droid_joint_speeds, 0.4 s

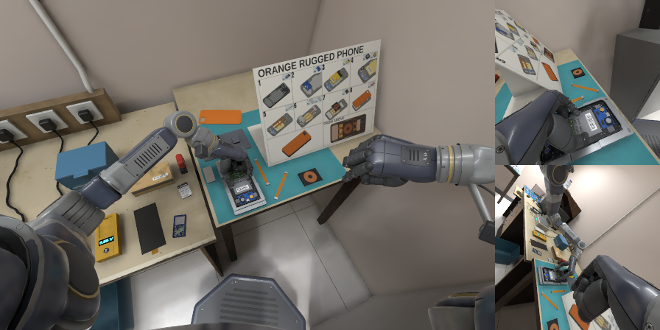R joints 92 69 -81 119 124 -67 -64, 349 -172 222, 23 40 -89, 11 90 43, 0, tips 21 44 80, 17 48 124, 6 43 74, -10 40 66, -22 39 60. L joints 46 48 -78 84 86 -73 -27, 432 65 29, -37 -20 -91, -47 89 -1, 22, tips 16 -21 124, 15 -72 126, 7 -45 63, -10 -42 56, -22 -42 51. Torso joints 555. Base. Head 6 56. Camera 103 7 604, 55 6 -83, 11 -99 0

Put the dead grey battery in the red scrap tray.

[0.01, 0.00, 0.00, 0.00, 0.00, 0.00, 0.00, 1.00, 0.000, 0.000, 0.000, 0.000, 0.000, 0.000, 0.000, 0.000, 0.000, 0.000, 0.000, 0.000, 0.000, 0.000, 0.000, 0.00, 0.02, 0.02, 0.03, 0.01, -0.02, 0.03, 0.92, -0.001, 0.011, 0.003, 0.000, -0.011, 0.001, 0.000, 0.000, 0.000, 0.000, -0.001, 0.002, 0.000, 0.000, 0.000, 0.000, 0.000, 0.000, 0.000, 0.00, 0.00]
